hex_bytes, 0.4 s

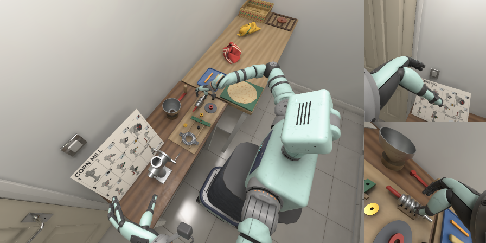R 129 882 717, -5 100 -8, -83 0 55, 41, tips 13 17 105, 17 68 106, 3 74 105. L -122 467 44, -20 50 84, 97 22 10, 81, tips 13 10 103, 18 -89 104, 3 -89 105. Base. Camera 982, 0 86 51, 100 0 0

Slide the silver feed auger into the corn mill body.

7E589294A8097107C52D58017ED7FF8008008008008008007FD8007FB800800800000800800800800800800800800800800800800
